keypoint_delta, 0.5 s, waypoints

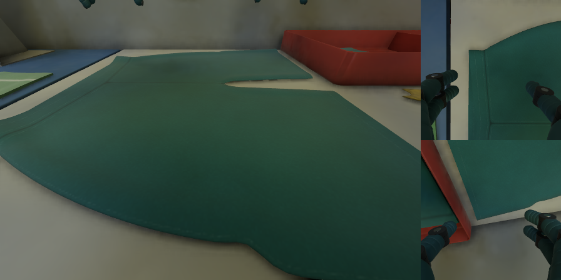R 165 -23 523, -2 93 37, -99 -7 12, 90, tips 0 -55 146, 12 52 147, -12 52 147. L -206 -16 462, 2 95 30, 100 -1 -4, 90, tips 0 56 146, 12 -51 147, -12 -51 147. Base. Head 0 38. Camera 922, 0 62 79, 100 0 0

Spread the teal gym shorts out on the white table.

R499554548477494523504492508t500507500i500490500m500490500 L504550530478504493507498492t500492500i500508500m500508500 B500500500
